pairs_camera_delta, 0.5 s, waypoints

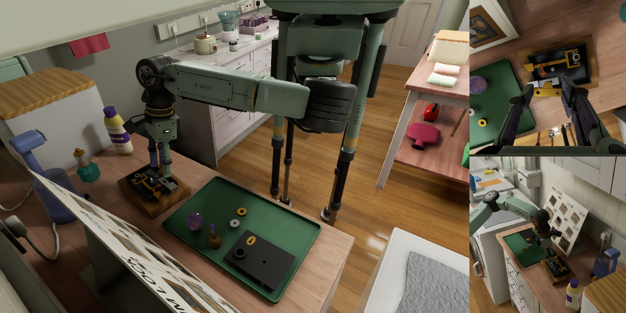R -193 23 728, -9 85 52, -54 -48 69, 50. Base. Camera 549, -6 -79 -61

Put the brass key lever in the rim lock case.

position x=-25 y=-1 z=+14 rotation rx=-1.1 ry=-10.6 rz=-6.2 grip=-5 | base forward=+0 left=+0 turn_left=+0.0
